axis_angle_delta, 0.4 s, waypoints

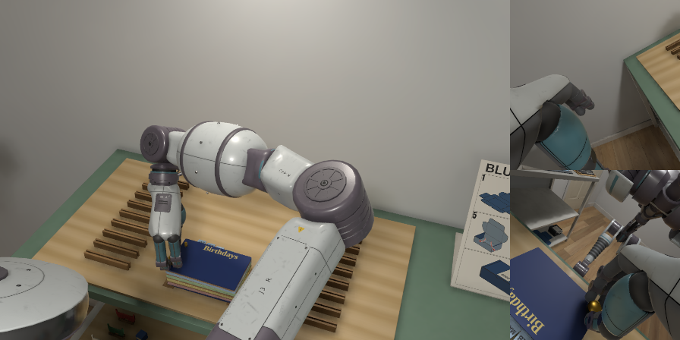R 617 -55 86, 1 -1 -100, -99 -11 -1, 14, tips 20 40 153, 34 74 154, 9 75 154. L 632 493 243, 0 0 -100, -100 0 0, 119, tips 21 13 152, 30 -130 154, 6 -130 154. Base. Camera -190 -407 985, 78 16 -61, 21 -98 1

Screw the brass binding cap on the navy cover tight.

right position: -0.1 -0.1 0.0; rotation: 0.01 -0.01 -1.00 49.8; gripper: 0.0; thumb: 0.4 2.4 -0.8; index: -0.2 -1.1 -0.4; middle: -0.1 -1.2 -0.5
left position: 0.0 0.0 0.0; rotation: 0.93 0.36 -0.09 0.1
base: 0.0 0.0 0.0
